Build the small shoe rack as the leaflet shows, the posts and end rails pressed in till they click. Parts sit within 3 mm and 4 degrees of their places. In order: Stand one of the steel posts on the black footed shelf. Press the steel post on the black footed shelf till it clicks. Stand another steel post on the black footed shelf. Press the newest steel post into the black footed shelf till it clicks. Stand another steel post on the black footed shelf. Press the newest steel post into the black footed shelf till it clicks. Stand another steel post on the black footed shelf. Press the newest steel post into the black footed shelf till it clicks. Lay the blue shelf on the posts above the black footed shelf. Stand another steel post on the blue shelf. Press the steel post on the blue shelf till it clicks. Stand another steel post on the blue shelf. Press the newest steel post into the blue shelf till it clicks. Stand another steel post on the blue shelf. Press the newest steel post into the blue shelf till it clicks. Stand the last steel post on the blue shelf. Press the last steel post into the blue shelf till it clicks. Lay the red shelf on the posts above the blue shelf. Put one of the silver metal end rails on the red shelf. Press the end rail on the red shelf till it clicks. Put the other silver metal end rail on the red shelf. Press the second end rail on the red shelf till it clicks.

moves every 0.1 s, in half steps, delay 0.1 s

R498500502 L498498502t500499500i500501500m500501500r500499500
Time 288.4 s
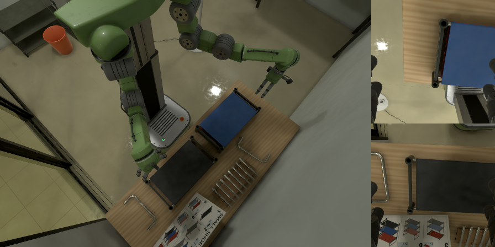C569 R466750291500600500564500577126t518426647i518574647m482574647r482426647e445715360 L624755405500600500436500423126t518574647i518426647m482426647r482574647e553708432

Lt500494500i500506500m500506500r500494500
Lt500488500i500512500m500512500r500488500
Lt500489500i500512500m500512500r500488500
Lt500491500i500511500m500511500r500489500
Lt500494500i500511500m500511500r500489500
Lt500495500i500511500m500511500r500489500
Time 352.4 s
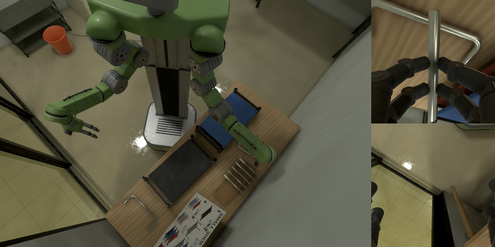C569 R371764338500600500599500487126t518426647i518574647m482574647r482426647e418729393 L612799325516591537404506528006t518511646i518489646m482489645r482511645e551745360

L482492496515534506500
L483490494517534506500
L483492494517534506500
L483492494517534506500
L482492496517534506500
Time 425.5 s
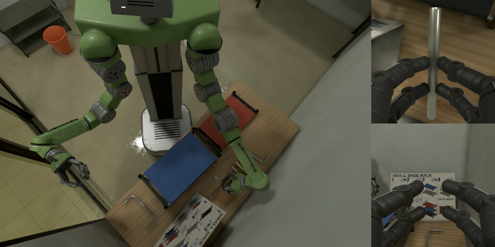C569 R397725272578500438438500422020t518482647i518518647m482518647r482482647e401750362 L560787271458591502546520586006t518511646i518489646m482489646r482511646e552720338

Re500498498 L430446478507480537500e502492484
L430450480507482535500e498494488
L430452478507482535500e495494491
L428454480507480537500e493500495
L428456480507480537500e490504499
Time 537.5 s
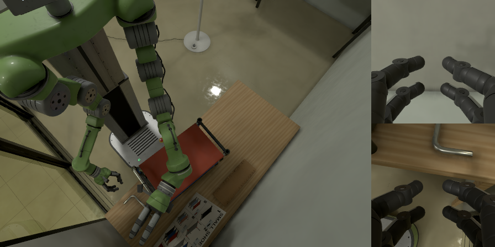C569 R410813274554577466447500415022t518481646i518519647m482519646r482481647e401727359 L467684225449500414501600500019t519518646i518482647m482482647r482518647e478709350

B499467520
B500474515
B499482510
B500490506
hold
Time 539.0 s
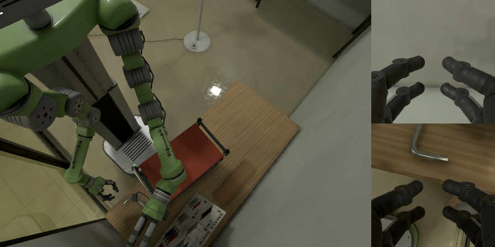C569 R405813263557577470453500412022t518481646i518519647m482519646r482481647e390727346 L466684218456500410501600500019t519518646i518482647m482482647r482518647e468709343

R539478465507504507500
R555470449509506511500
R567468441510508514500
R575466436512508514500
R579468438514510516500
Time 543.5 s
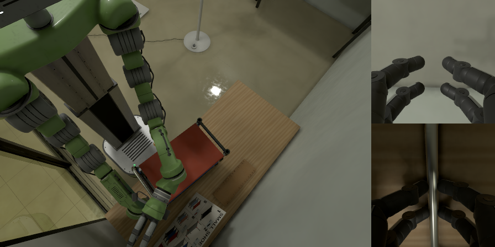C569 R450821243501600500431500427008t518488647i518512647m482512646r482488646e403725295 L466684219456500410501600500019t519518646i518482647m482482647r482518647e468709343

R495482507i500471484m500473485r500527485 L491488493510500499500t500499500i500501500
R495450505 L484478486520502499500
R502410502501502496500 L480466483530502500500
R502390502503502490500 L482462485536502501500
R502382502508500483500 L488454496538502501500
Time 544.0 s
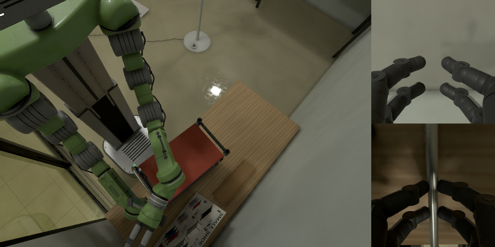C569 R450809244502600500431502428006t518489646i518511646m482512646r482489646e400725299 L463680215455515412500599516017t519517646i518483647m482483647r482517647e468703338

R504382501511500479500e481490505 L501452508538500501500
R508382501511500475500 L522448531536498503500
R510382501512500473500 L539446552534496505500
R508382501514500474500 L553448570527496506500
R508382501514500474500 L559454581521496507500
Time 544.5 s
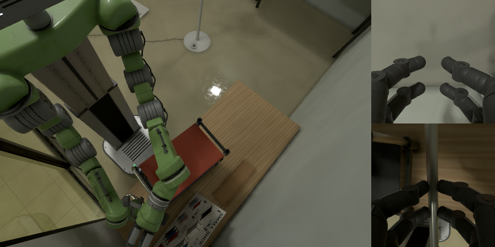C569 R452778244523597509433522429006t518489646i518511646m482512646r482489646e394721302 L467668221455540420497589546017t519517646i518483647m482483647r482517647e471686332

R508382503514500474500 L565464588515496508500
R510382503514500474500 L567472588511496510500
R512384504514498474500 L567482588509496511500
R514384504514498472500 L566490590506496513500
R515382506514498472500e499464476 L566500590504494517500
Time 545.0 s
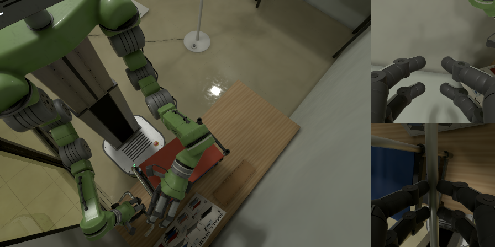C569 R455748244545587520442545433006t518489646i518511646m482512646r482489646e392712300 L484661243455545423487582556017t519517646i518483647m482483647r482517647e480682340

R515386508514498472500 L564508590500494518500
R519386511516498472500 L563528587495494522500
R520388513516496472500 L556550580491492525500
R524388515516496472500 L544574565488492529500
R528390516516496472500 L532594547486492530500
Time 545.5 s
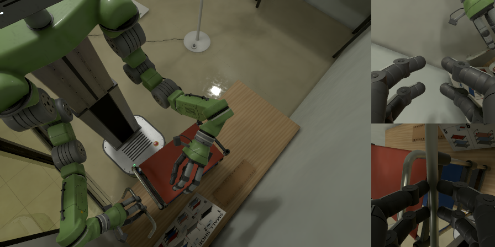C569 R461718247565570531458567439006t518489646i518511646m482512646r482489646e392702295 L500667264454534418468580551017t519517646i518483647m482483647r482517647e485690356

R530392518518496470500e507472477 L518606529484492530500e485550534
R533396521520494470500e512488473 L508610517484492530500
R537400523522494471500e514494474 L499614510482490530500e474548527
R543408528524494471500 L495612503484490526500
R548420535528492472500 L494584501485492520500
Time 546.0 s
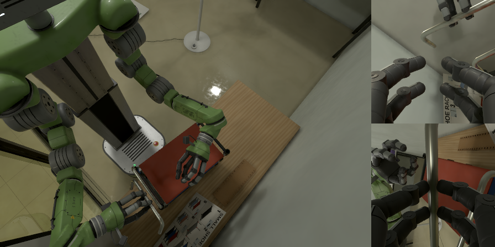C569 R470690252578544545479585451006t518489646i518511646m482512646r482489646e394695289 L504695269453509412445574538017t519517646i518483647m482483647r482517647e476708370

R547446539532492474500 L492564501490496515500
R545474539533494480500 L496530501495498507500
R540504534536494487500 L498510502
R530530530538494491500
R520544527537494493500
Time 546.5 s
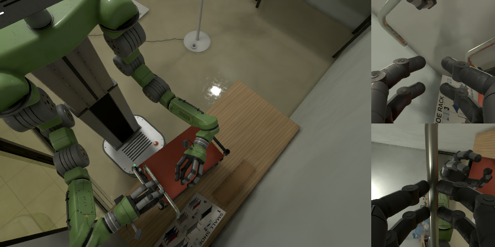C569 R482681262580515559498598479006t518489646i518511646m482512646r482489646e398696289 L503706269456500410437571531017t519517646i518483647m482483647r482517647e471714374

R513548522531496496500
R508540517524498499500
R503524510514498500500
Rt500518491
L500500502
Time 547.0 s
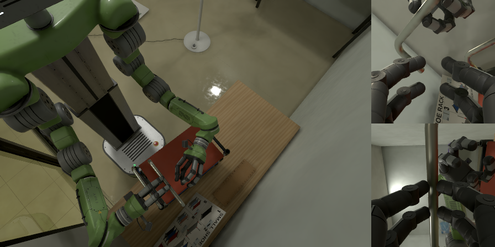C569 R485690266578500563500600500006t518489646i518511646m482512646r482489646e398702292 L503706269456500410437571531017t519517646i518483647m482483647r482517647e471714374

hold
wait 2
L498498502
L496498501
hold
hold
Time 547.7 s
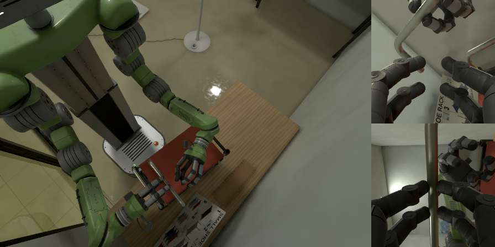C569 R485690266578500563500600500006t518489646i518511646m482512646r482489646e398702292 L503706269456500410437571531017t519517646i518483647m482483647r482517647e471714374

R498498502
hold
B499503500
B498510500
B495522499
R503498510 L503498508 B492534499
B489544499
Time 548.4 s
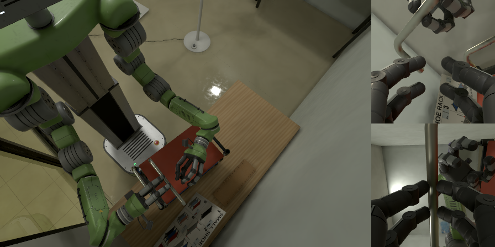C569 R486690267578500563500600501006t518489646i518511646m482512646r482489646e400702296 L504706271456501410437571532017t519517646i518483647m482483647r482517647e473714378

B488552500
B487558499
B486561499
B485562499
B486560499
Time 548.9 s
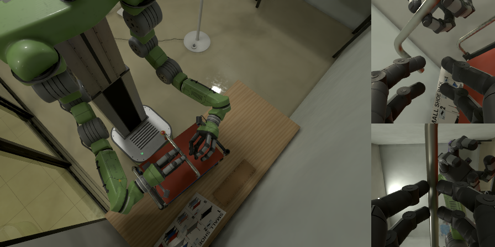C569 R501690294578500562500600500006t518489646i518511646m482512646r482489646e414702321 L518706297455500411437571531017t519517646i518483647m482483647r482517647e487714402

B487556499
B488550499
B490542499
L496498497500500500500 B492532499
L495500495 B495521500
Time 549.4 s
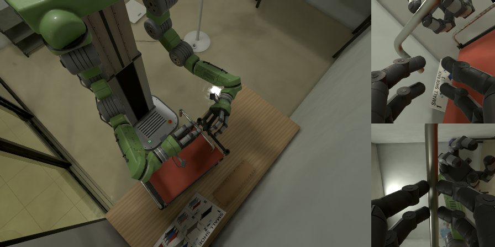C569 R515690319578500562500600500006t518489646i518511646m482512646r482489646e428702346 L533706322455500411437571532017t519517646i518483647m482483647r482517647e502714427

hold
hold
hold
hold
hold
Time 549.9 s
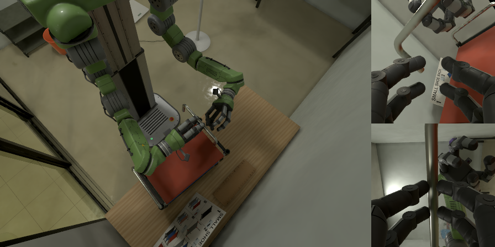C569 R517690322578500562500600500006t518489646i518511646m482512646r482489646e430702350 L535706325455500411437571532017t519517646i518483647m482483647r482517647e504714431

hold
hold
hold
hold
hold
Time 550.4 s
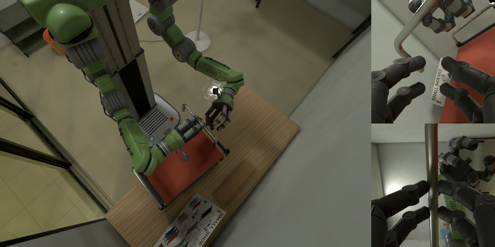C569 R518690323578500562500600500006t518489646i518511646m482512646r482489646e430702350 L535706326455500411437571532017t519517646i518483647m482483647r482517647e504714431

hold
L509508511505500509500
L519516525510500517500
L528524532513500526500
R503502505 L534528535514500528500
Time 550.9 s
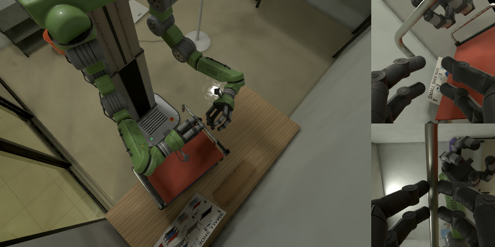C569 R517690323578500562500600500006t518489646i518511646m482512646r482489646e430702350 L537708328455500411433566534017t519517646i518483647m482483647r482517647e505714432

R520518503 L534532535516500530500
R538534499 L534530535516500530500
R555550497 L534530535516500530500
R565560499 L534532535516500530500
R564566501 L534532535516500530500
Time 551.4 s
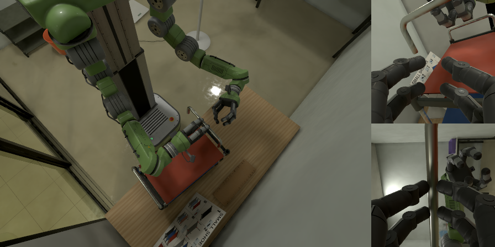C569 R525697323578500562500600500006t518489646i518511646m482512646r482489646e434703348 L546716337455500411418540541017t519517646i518483647m482483647r482517647e508714434

R558566502 L536530535516500530500
R536560501 L534530535516500530500
R516550502 L530528532514500530500
R502528502 L522522527511500524500
L517516523510500517500
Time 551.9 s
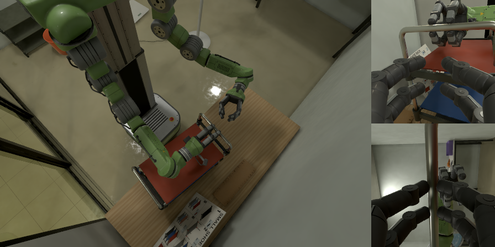C569 R537712322578500563500600500006t518489646i518511646m482512646r482489646e441705344 L555724345455500411411512545017t519517646i518483647m482483647r482517647e514713434

R496500501 L509508511
L501502504
R498498500 L498498500500500500500
hold
R498498500500502500500
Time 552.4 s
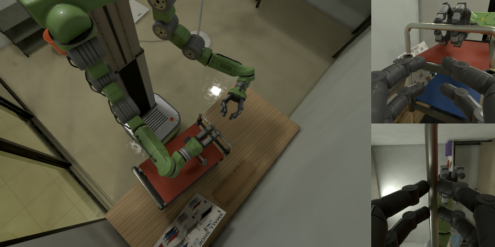C569 R537715322578500562500600500006t518489646i518511646m482512646r482489646e441706344 L558727348455500411411500545017t519517646i518483647m482483647r482517647e516712435

R500498502498502500500
R502498502498504500500
R500506502498502500500
R498514502
R498516502
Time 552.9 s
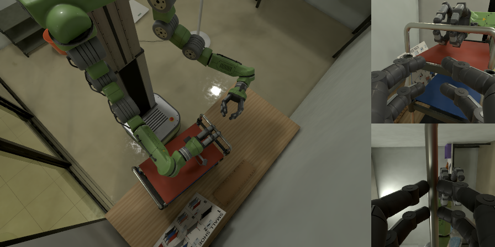C569 R538715322580501561500600499006t518489646i518511646m482512646r482489646e440706345 L558727348455500411411500545017t519517646i518483647m482483647r482517647e516712435

R498518502
R498518502
R498516502
R498508502
R498502502
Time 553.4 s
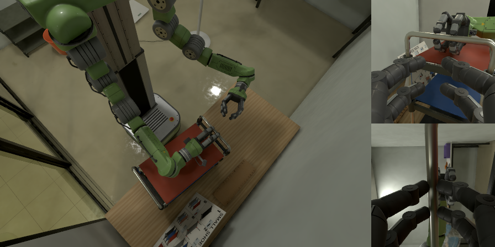C569 R538720322579501561500600499006t518489646i518511646m482512646r482489646e441707344 L558727348455500411411500545017t519517646i518483647m482483647r482517647e516712435

hold
hold
Rt500513494i500478489m500479490r500521490 Lt500498500i500503500m500503500r500497500
Rt500505498i500492497m500492497r500507497 Li500504499m500503499r500497499
Rt500499500i500501500m500501500r500499500 Lt500492497i500513495m500513495r500488495
Rt500499500m500501500r500499500 Lt500497500i500503500m500504500r500497500
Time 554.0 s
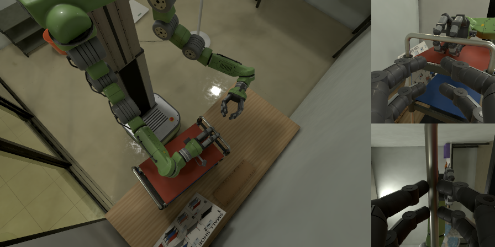C569 R538721322579501561500600499007t518489646i518511646m482512646r482489646e441707344 L558727348455500411411500545015t519516646i518484647m482484647r482516647e516712435

Rt500499500i500502500m500502500r500499500 Lt500494498i500509497m500508497r500492497
Rt500498500i500502500m500502500r500498500 Lt500502502i500496503m500496503r500504503
Rt500496500i500504500m500504500r500496500 Lt500497499i500504499m500504499r500496499
Lt500491496i500513494m500513494r500487494
Rm500502500 Lt500501501i500497501m500498501r500502501
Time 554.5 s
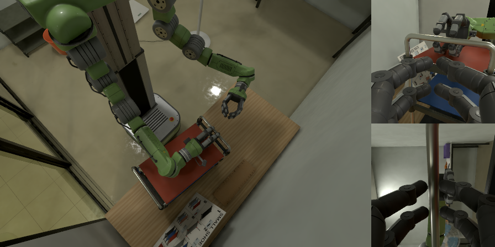C569 R538721322579501561500600499014t518485647i518516647m482516646r482486646e441707344 L558727348455500411411500545003t519511646i518491646m482490646r482510645e516712435

Rt500499500r500498500
Rt500499500 L496496501
Rt500499500i500501500 L489480494500502500500m500497501r500503501
R500498500m500501500r500499500 L478458483500504500500
R508498489t500499500 L468436471500506500500
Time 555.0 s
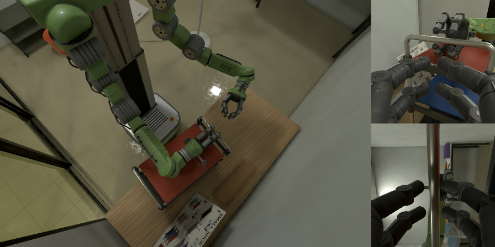C569 R538721322579501561500600499020t518482647i518518647m482518646r482483646e441707344 L557725347455500411411500545006t519511647i518489646m482489646r482511646e516712435

R517498476 L455426461500506500500
R525498463 L442438450500508500500
R530500460 L434458438500510500500
R527500465 L435482432500508500500
R519498476 L445496432
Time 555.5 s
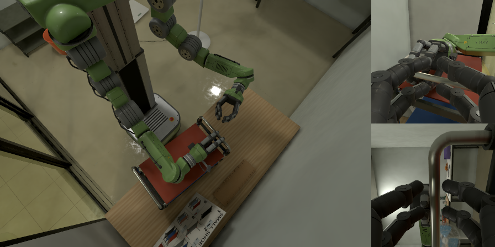C569 R543720316579500561500600499021t518482647i518518647m482518646r482482646e447703337 L545711336449501414414500551007t519512647i518489647m482488646r482512646e512710431

R508498489 L458512450498502500500
L472522470
R497498504 L485532490
L492534501
L493542507
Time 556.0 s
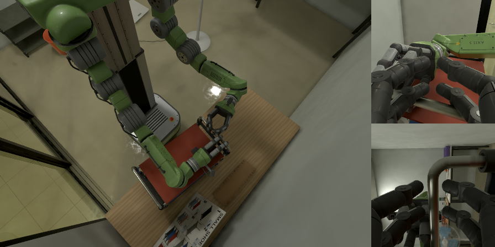C569 R546721312579501561500600499021t518482647i518518647m482519646r482482646e450701333 L535713324447500415415501553007t519512647i518489647m482488646r482512646e509711427

L493552507
L493554505r500502501
L495554503
Lr500505502
L494550503
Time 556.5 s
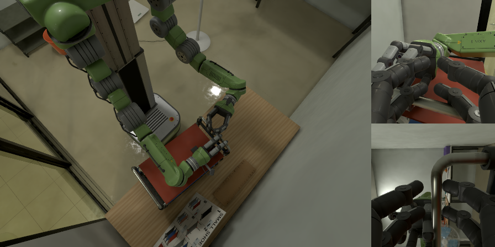C569 R546720313579501561500600499021t518482647i518519647m482519646r482482646e450700333 L535714324447500415415500553007t519512647i518489647m482486647r482509646e510711427

L494532501m500503499r500505501
Rt500503500i500497500m500498500r500502500 L498510502
Rt500505500i500495500m500496500r500504500 L507492509r500505501
Ri500495500m500496500r500504500 L519478525t500503500i500497500m500501500r500507501
Rt500505500i500495500m500496500r500504500 L539474556496498499500t500505500i500494500m500496500r500509500
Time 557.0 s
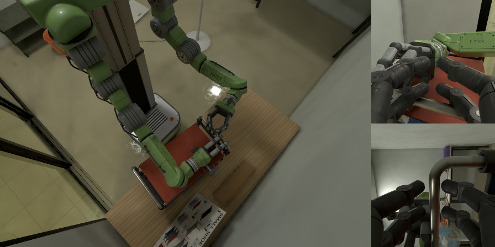C569 R546721312580501561500600499017t518484647i518517647m482517646r482483646e450701333 L536713324447502415415499553007t519512647i518489647m482488646r482512647e510711427

Rt500505500i500495500m500495500r500504500e500500498 L554482580498496500500i500495500m500495500r500505500e515488526
Rt500505500i500499500r500504500 L561510583498494502500m500495500r500501499
Rt500501500m500501500r500504500 L565534572498492500500t500501500r500498500
Rm500500499r500505500 L557558554500492500500
R500498500t500504498i500492497m500493497r500504498 L545570542500492500500
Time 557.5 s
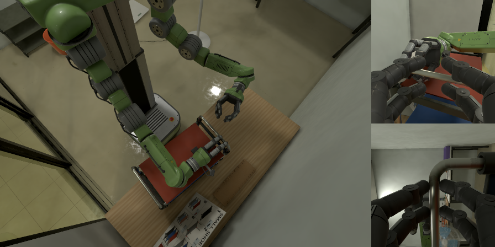C569 R546720312580501561500600499010t518489647i518515648m482515647r482489647e450701333 L550714341451500413413500549017t519517647i518483647m482483646r482518647e513710433

R500492502t500512495i500481492m500481493r500514493 L530562530
R497488504t500519490i500471485m500472486r500524486 L519544521500496500500
R497488504t500520489i500468483m500470484r500527484 L509520511
hold
Rt500519490r500526485
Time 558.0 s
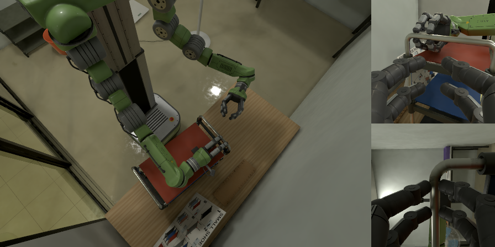C569 R546719312580501561500600499006t518492646i518513647m482513646r482491645e449701334 L558727348455500411411500545017t519517647i518483647m482483646r482517647e517712435

Ri500470484
Rr500526486
R499506504
R497512504t500514493i500476489m500477489r500520490
Rt500505498i500492497m500492497r500507497
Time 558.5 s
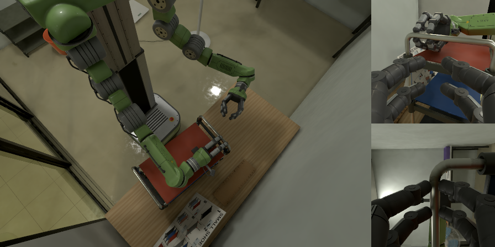C569 R546720312579501561500600499006t518492646i518513647m482513646r482491645e449701333 L558727348455500411411500545017t519517647i518483647m482483646r482517647e517712435

R498502502t500499500i500501500m500501500r500499500
Rt500499500i500501500m500501500
Rt500499500i500502500m500502500r500499500
Rt500498500i500502500m500502500r500499500
Rt500493500i500505500m500506500r500494500
Rt500491500r500491500
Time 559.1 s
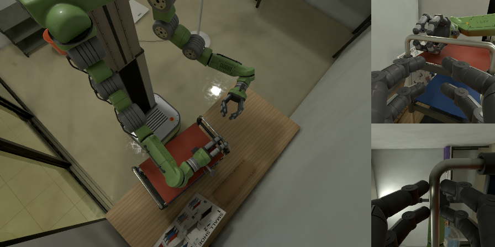C569 R546721312579501561500600499013t518488646i518516647m482516647r482488646e450701333 L558727348455500411411500545017t519517647i518483647m482483646r482517647e517712435

Rt500493500i500503499m500503500
Rr500496500
R494498499
R478498487
R459492474t500497500i500503500m500503500r500497500
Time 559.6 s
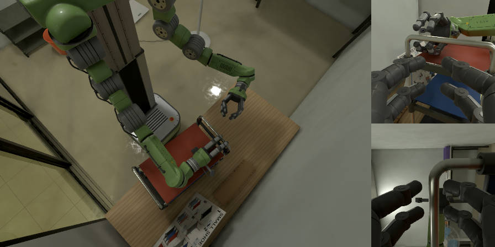C569 R546721312579501561500600499024t518480646i518520646m482520647r482480646e450701333 L558727348455500411411500545017t519517647i518483647m482483646r482517647e517712435

R456466470t500491500i500509500m500508500r500491500
R463434475t500490500i500510500m500510500r500490500
R480408487
R492396499
R499390504
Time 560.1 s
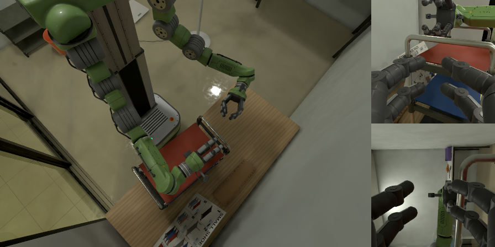C569 R538706305580501560500600499044t518470646i518530646m482530647r482471646e445699332 L558727348455500411411500545017t519517647i518483647m482483646r482517647e517712435

R499394504
R498410502
R496432501
R496462501
R498486502
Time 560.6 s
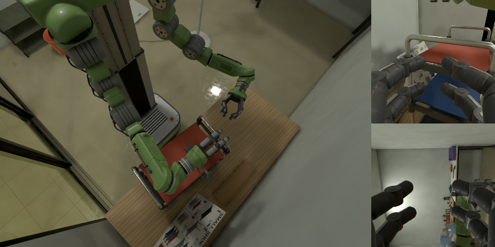C569 R538684306580501561500600499045t518469646i518530646m482531647r482470646e445692332 L558727348455500411411500545017t519517647i518483647m482483646r482517647e517712435

hold
hold
hold
hold
hold
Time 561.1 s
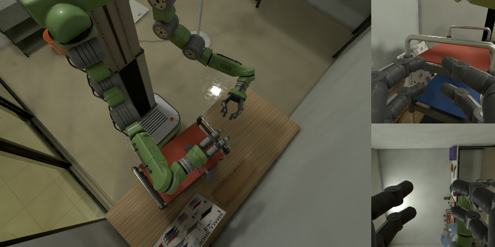C569 R538683305579501561500600499045t518469646i518530646m482531647r482470646e445691332 L558727348455500411411500545017t519517647i518483647m482483646r482517647e517712435

hold
hold
hold
hold
hold
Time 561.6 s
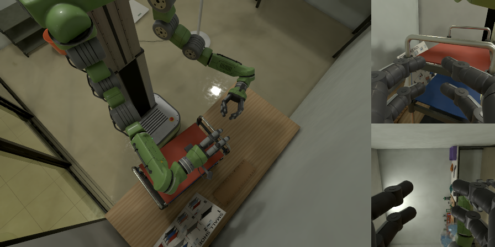C569 R538683305579501561500600499045t518469646i518530646m482531647r482470646e445691332 L558727348455500411411500545017t519517647i518483647m482483646r482517647e517712435

done
